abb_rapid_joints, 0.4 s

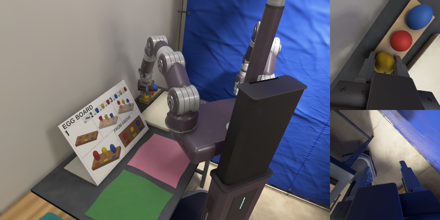R joints 35 37 34 78 0 31 -36, 408 -433 70, -1 1 -100, 1 -100 -1, 62. L joints -2 58 16 73 27 16 -47, 605 138 42, 31 -14 -94, -41 -91 0, 41. Torso joints 740. Base. Camera -586 575 864, 73 -35 -59, -40 -92 5
T_ROB_R: MoveAbsJ [35.1,36.8,34.3,78.1,0.1,31.2,-35.7], vmax, fine, tool0;
T_ROB_R: g_MoveTo 62.4;
T_ROB_L: MoveAbsJ [-2.2,57.5,16.2,73.0,27.5,16.1,-47.0], vmax, fine, tool0;
T_ROB_L: g_MoveTo 40.6;
Set_torso [740.4];
Set_base [0.0,0.0,0.0];

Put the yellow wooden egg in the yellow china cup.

T_ROB_R: MoveAbsJ [35.2,36.8,34.3,78.1,0.2,31.1,-35.8], vmax, fine, tool0;
T_ROB_L: MoveAbsJ [-3.6,49.6,15.3,80.3,23.0,16.6,-39.4], vmax, fine, tool0;
T_ROB_L: g_MoveTo 34.6;
